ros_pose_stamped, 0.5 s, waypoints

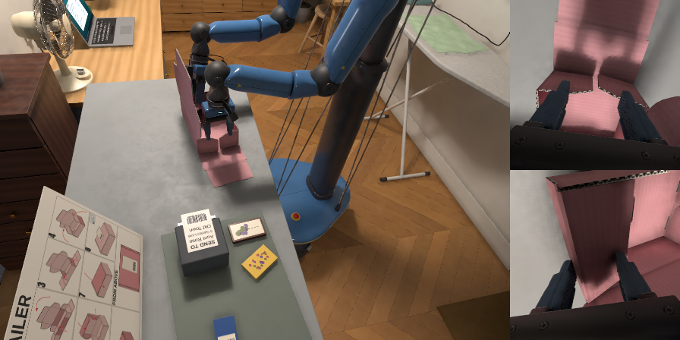R 510 -82 78, 21 38 -90, -16 92 35, 54. L 475 128 83, 1 0 -100, 100 8 1, 66. Base. Camera 649 909 833, -25 -60 -76, -95 30 7
right_pose: {position: {x: 0.5103, y: -0.0818, z: 0.0781}, orientation: {x: -0.060, y: 0.973, z: 0.187, w: 0.120}}
right_gripper: {position: 0.0539}
left_pose: {position: {x: 0.4754, y: 0.1282, z: 0.0831}, orientation: {x: 0.678, y: 0.735, z: 0.003, w: 0.002}}
left_gripper: {position: 0.0657}
base: {forward: 0.0000, left: 0.0000, turn_left: 0.000}

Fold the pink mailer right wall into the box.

right_pose: {position: {x: 0.5114, y: -0.0756, z: 0.0537}, orientation: {x: -0.047, y: 0.983, z: 0.040, w: 0.176}}
right_gripper: {position: 0.0538}
left_pose: {position: {x: 0.4756, y: 0.1286, z: 0.0757}, orientation: {x: 0.678, y: 0.735, z: 0.001, w: 0.000}}
